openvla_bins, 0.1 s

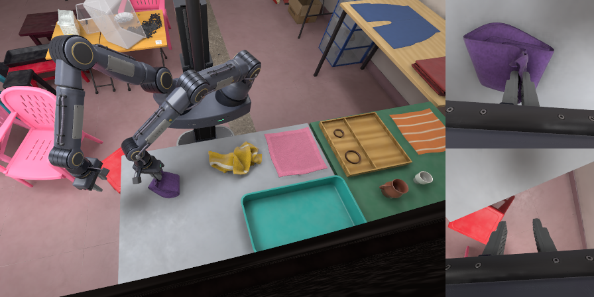R -487 140 865, -1 51 86, -9 86 -51, 39. L -290 128 966, 16 56 81, -97 -5 22, 5. Base. Camera 951, 1 -51 -86

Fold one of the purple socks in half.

128 128 128 128 127 127 90 128 128 129 128 128 129 0 128 128 128
